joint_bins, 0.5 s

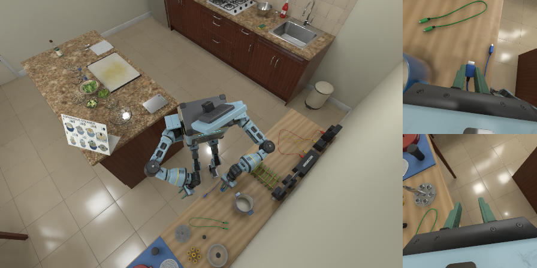R joints 114 41 -114 115 -115 104 150, 455 -310 134, 17 -61 -77, -97 -26 -1, 40. L joints 89 32 -84 107 -118 56 17, 492 7 118, 29 -51 -81, -87 -49 -1, 20. Torso joints 469. Base. Camera 872 -238 1643, -51 12 -85, 26 97 -2

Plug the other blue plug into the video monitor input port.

113 66 134 102 127 128 132 92 140 196 142 183 151 138 132 0 128 128 128 128
